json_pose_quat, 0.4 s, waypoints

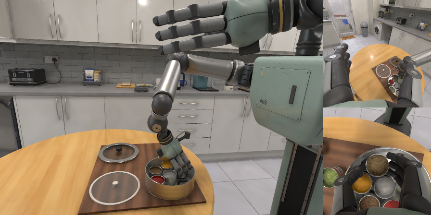R 423 -122 814, -46 -8 -88, -20 98 1, 52, tips 0 -35 145, 23 30 147, 0 35 147, -23 31 146. L 538 158 1287, 77 -60 -23, -61 -79 0, 126, tips 0 76 145, 23 -74 147, 0 -74 147, -23 -74 147. Base. Camera 650 519 1249, -20 -94 -26, -98 20 3
{"right": {"position": [0.423, -0.122, 0.814], "rotation": [0.241, 0.097, -0.965, 0.019], "gripper": 0.052, "thumb": [0.000, -0.035, 0.145], "index": [0.023, 0.030, 0.147], "middle": [0.000, 0.035, 0.147], "ring": [-0.023, 0.031, 0.146]}, "left": {"position": [0.538, 0.158, 1.287], "rotation": [0.200, 0.742, -0.255, 0.586], "gripper": 0.126, "thumb": [0.000, 0.076, 0.145], "index": [0.023, -0.074, 0.147], "middle": [0.000, -0.074, 0.147], "ring": [-0.023, -0.074, 0.147]}, "base": [0.000, 0.000, 0.000]}

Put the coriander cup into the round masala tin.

{"right": {"position": [0.423, -0.123, 0.806], "gripper": 0.050, "thumb": [0.000, -0.034, 0.145], "index": [0.023, 0.031, 0.146], "middle": [0.000, 0.036, 0.147]}, "left": {"rotation": [0.200, 0.743, -0.255, 0.586]}}
